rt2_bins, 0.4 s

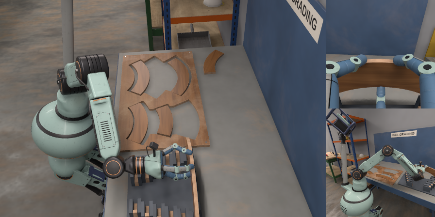R 427 -523 171, 100 -2 -1, -3 -89 -46, 64, tips 0 -36 146, 29 17 146, -43 26 146. Base. Camera 349 -1342 1115, 0 76 -65, 100 -4 -5

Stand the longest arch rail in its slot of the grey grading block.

0 128 127 122 130 128 130 168 128 128 128 128 128 128 128 128 128 128 128 128
